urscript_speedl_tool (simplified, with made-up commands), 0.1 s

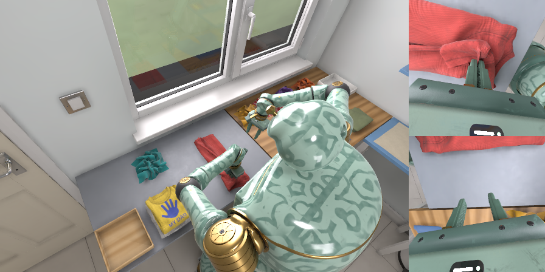R 301 914 732, -12 99 -12, -69 0 73, 46. L 190 1013 537, 8 100 5, 55 0 -84, 3. Base. Camera 1049, 4 79 61, 100 -5 0

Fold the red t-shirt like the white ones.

right: speedl(in_tool([0.000, 0.000, 0.000, 0.00, 0.00, 0.00]), a=5)
right: rq_move(149)
left: speedl(in_tool([0.000, 0.000, 0.000, 0.00, 0.00, 0.00]), a=5)
left: rq_move(243)
set_base([0.000, 0.000, 0.00])
